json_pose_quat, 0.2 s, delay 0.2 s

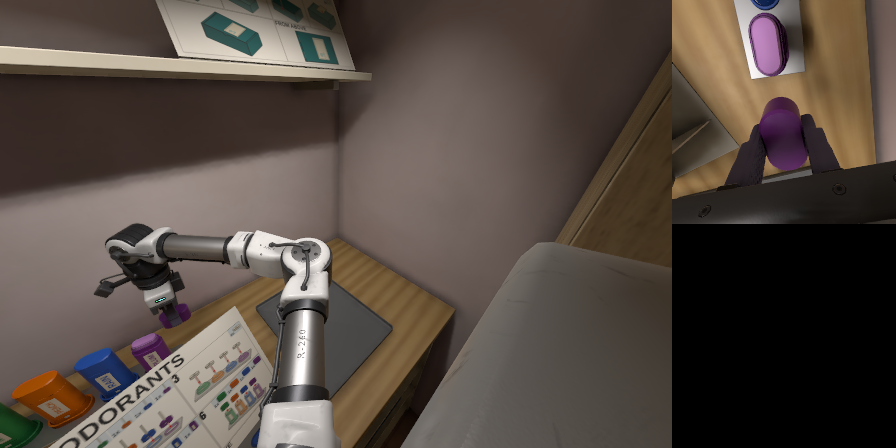R 789 -9 166, 0 0 -100, 100 -5 0, 35. Base. Head -42 31. Camera 237 -61 656, 64 -58 -51, -67 -74 0
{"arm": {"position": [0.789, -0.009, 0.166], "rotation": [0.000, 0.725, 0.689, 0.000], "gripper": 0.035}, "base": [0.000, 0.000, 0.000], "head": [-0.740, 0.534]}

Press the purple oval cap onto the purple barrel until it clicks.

{"arm": {"position": [0.793, 0.066, 0.164], "rotation": [0.000, 0.752, 0.659, -0.001], "gripper": 0.025}}
